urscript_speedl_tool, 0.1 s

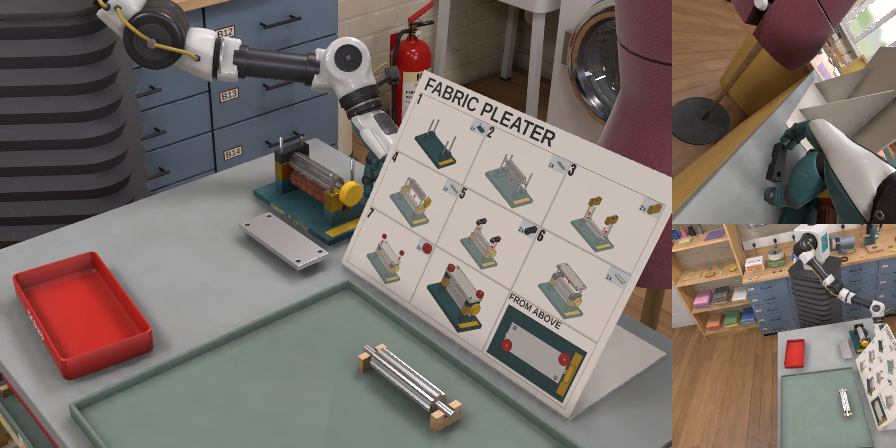R 82 769 1339, -10 98 -16, 75 -3 -66, 69, tips 15 6 125, 24 92 126, 6 86 125, -10 41 61, -22 39 55. Base. Camera 786, 0 52 85, 100 0 0

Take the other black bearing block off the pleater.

speedl(in_tool([-0.015, -0.001, -0.068, 0.00, 0.00, 0.00]), a=5)
rq_move(72)
set_thumb([0.000, 0.000, 0.000])
set_index([0.000, 0.000, 0.000])
set_middle([0.000, 0.000, 0.000])
set_ring([0.000, 0.000, 0.000])
set_little([-0.002, 0.010, 0.013])
set_base([0.000, 0.000, 0.00])
